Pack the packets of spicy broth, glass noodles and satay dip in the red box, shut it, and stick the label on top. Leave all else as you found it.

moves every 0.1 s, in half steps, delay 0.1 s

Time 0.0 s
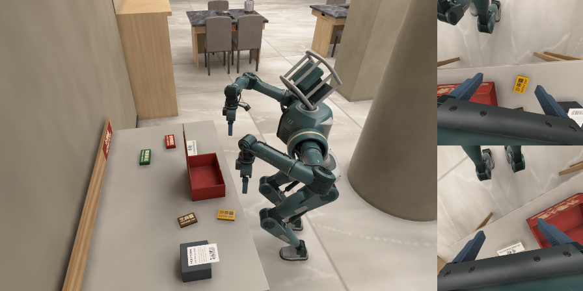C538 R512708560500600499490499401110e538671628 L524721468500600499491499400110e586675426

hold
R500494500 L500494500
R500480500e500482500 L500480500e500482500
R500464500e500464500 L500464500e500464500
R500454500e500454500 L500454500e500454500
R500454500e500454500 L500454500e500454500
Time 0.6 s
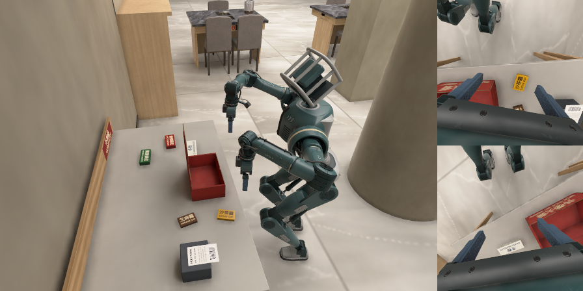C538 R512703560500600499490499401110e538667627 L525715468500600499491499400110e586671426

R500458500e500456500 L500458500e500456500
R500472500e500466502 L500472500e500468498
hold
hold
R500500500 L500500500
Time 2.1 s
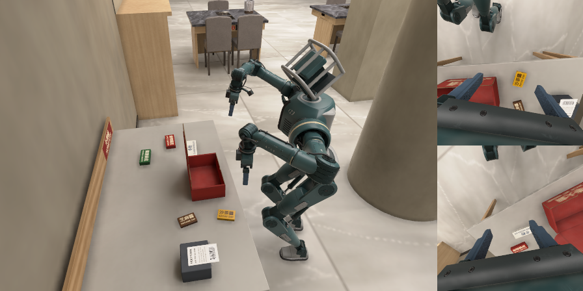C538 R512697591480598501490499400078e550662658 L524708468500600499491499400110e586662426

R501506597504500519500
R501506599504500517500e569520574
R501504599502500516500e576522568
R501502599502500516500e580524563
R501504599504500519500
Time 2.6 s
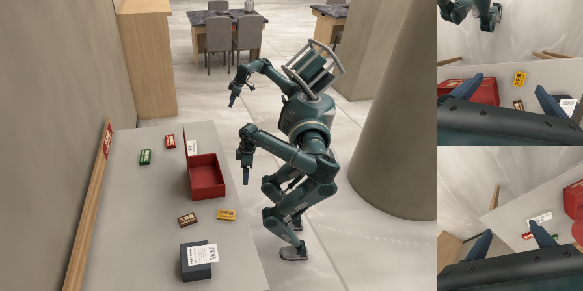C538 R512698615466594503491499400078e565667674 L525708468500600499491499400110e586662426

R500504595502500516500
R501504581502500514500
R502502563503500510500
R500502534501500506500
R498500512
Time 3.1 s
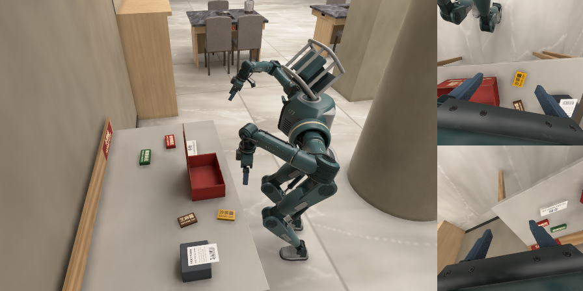C538 R512699637454588504491500400078e586675686 L525708468500600499491499400110e586662426

hold
hold
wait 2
L497500496500498502500
L493498489501496506500
L492498485503496508500e511524491
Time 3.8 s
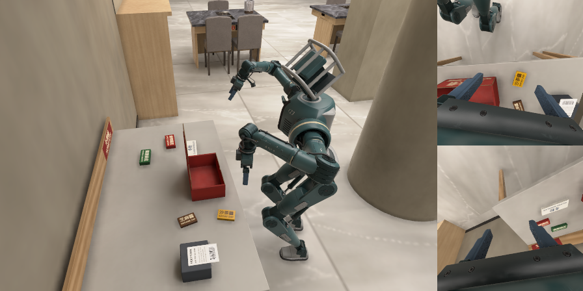C538 R512699637453588504491500400078e586675686 L524708468499600499491499400110e586664425

L490498483503496510500e513524492
L486496482502494512500e511530491
L482498482502494514500e507540491
L478498483504496515500e503548490
R500500500 L474496486504496517500e495550493
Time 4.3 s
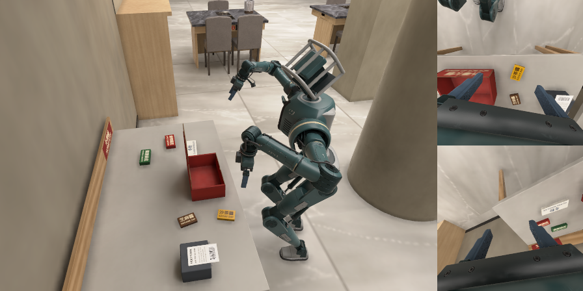C538 R512699637454588504491500400078e586675686 L521707463489599501496501400110e589671423

L469496492504498517500e491548495
L466496500504500519500e482544498
L463492505504500519500e480548501
Re500498498 L462488509502502518500e469544504
L460484515500502518500e461536507
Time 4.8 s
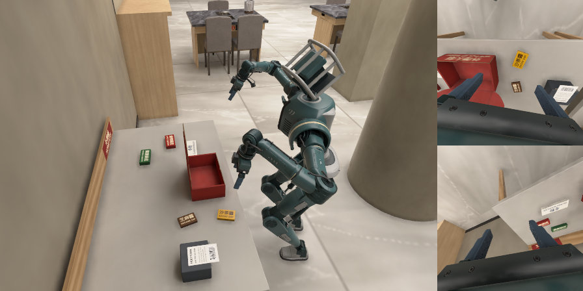C538 R512699637453588504491500400078e586675686 L513706462473596505497504400110e585684422

L459480521500504518500e458528511
L463480521498504516500e458520513
L467478522498506514500e466512510
L471476522498506514500e466508512
L475480519496504512500e468504512
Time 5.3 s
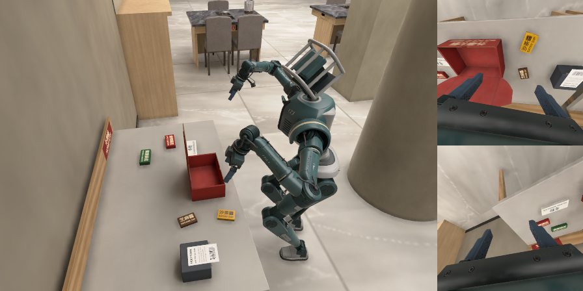C538 R512699637454588504491500400078e586675686 L503701466460591506493503400110e575691425

L480484515497502510500e477502509
L487488510499502506500e485498506
L495494505
hold
hold
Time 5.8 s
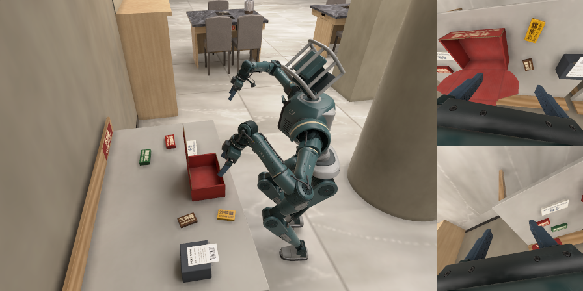C538 R512699637454588504491500400078e586675686 L498697470454588505490500400110e569692427

L500500500
B504502503
B513506511
B526511521
L496504497500500500500 B538517530
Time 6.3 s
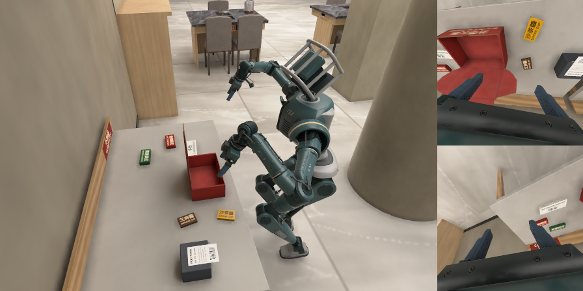C538 R507699633453588503493500400078e582675685 L497697466453588504492500400110e569692425

B547521537
B552524542
B557527545
B558527546
B555526545
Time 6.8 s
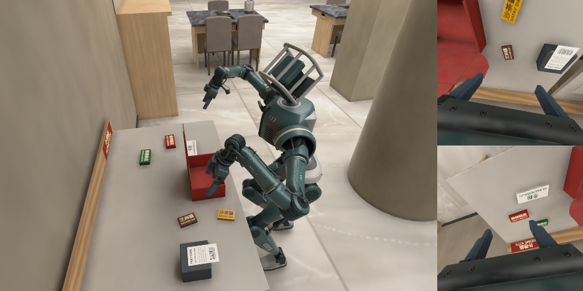C538 R465699602454588496509500400078e528675664 L482697435453588496509500400110e560692406

B550524542
B543520535
B534515527
B523510518
B511505509
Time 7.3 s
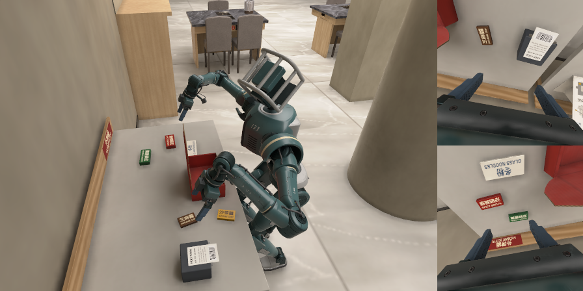C538 R438699575455589490521500402078e494675645 L475697412454588491521501402110e556692393

L502498502
hold
hold
hold
hold
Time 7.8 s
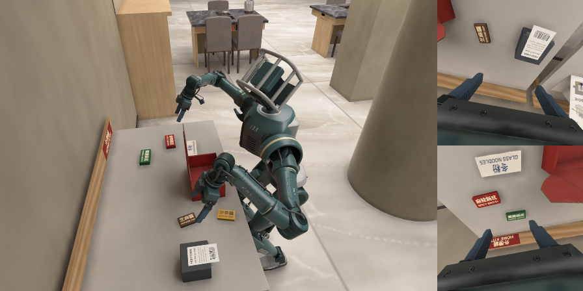C538 R438699575454588490521500402078e493675644 L475697412454588491521500402110e556692392

hold
R493512507499514496500 L506510529501502496468
R486526516495528491500 L512522562501504492500
R483532520493534491500 L515530587499508490500e463508505
R485532520493534491500 L517532599500508488500e457502504
R485530518493534491500 L520534606500508488500e446494509
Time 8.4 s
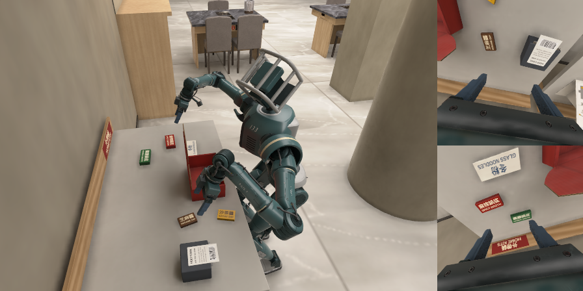C538 R435704578458591495502496400078e492676644 L478702426459591492517499401086e549693393

R484532518493534489500 L520536606502510488500e444486513
R484532518495534489500 L520536606502510486500e440478514
R483532520495534491500 L518536595502510486500e439474518
R483530520493534491500 L508532549500512482500e462486511
R485530518493534491500 L498530500501514480500e494504501
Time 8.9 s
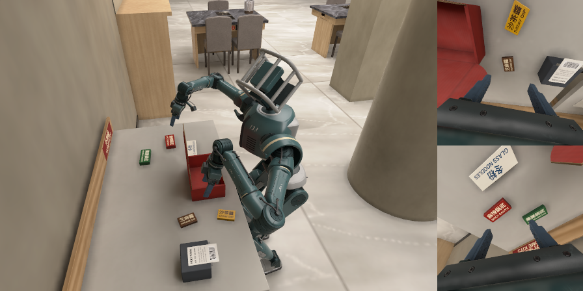C538 R431713583466594502470491405078e490678642 L482711452470595495509498400078e535689397

R486530516493534491500 L493526447503514480500
R486530516495534491500 L499524419503512480500
R486530516495534489500 L527540451500512482500
R486530516493534489500 L554562501500514482500
R485530518493534491500 L569570539500512484500
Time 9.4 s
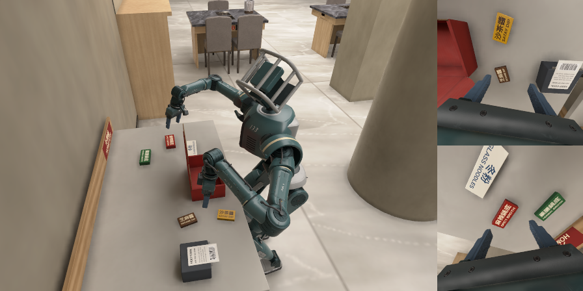C538 R427721587477597506441490420078e487680640 L485721441487599499496499400078e545692394

R485530518493534491500 L572566554500508486500
R484530516493534491500 L571566560500508488500
R484532516493534491500 L563568555502508488500
R486530516495534491500 L542568536501506492500
R486530516495534491500 L518562515
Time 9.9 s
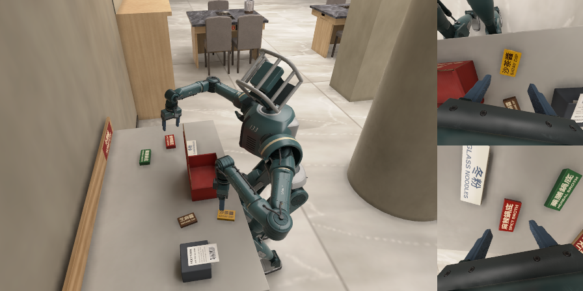C538 R423728592486599505420492441078e485682639 L501737454498600500488500401078e545696394

R484530516493534489500 L505538505
R484532516493534489500 L500512500
R486534516495534491500
R486540514495532493500e493506491
R491550509495522495500
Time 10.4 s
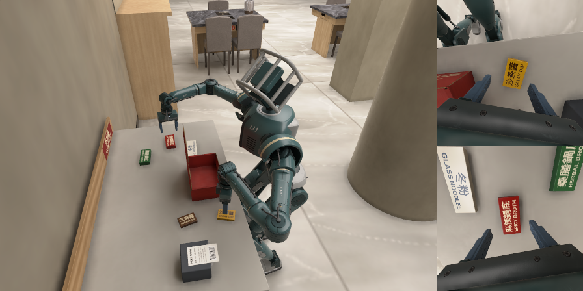C538 R419738596498600502404498472078e482685636 L504746456500600500487500401078e546699395

R495552505498510498500
R500538502
R500512500500500500500
hold
hold
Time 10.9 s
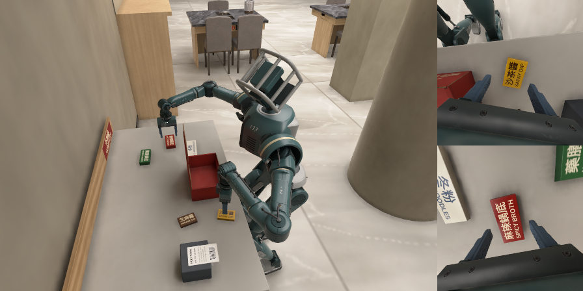C538 R418747597500600500402500479078e481687635 L504746456500600500487500401078e546699395

hold
hold
R500518498 L499520492500498500500
R502536498 L498540486500496500500
R502542498 L500548486502496498500
R502536498 L499544492
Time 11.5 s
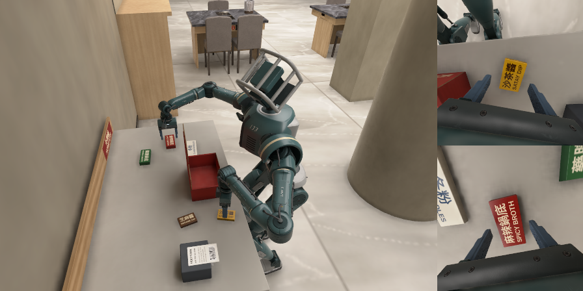C538 R418751597500600500402500479078e481688635 L503751454500600500489500401078e548700394

R502534498 L501540496
R502530500 L500534500
R500520500 L500522500
hold
hold
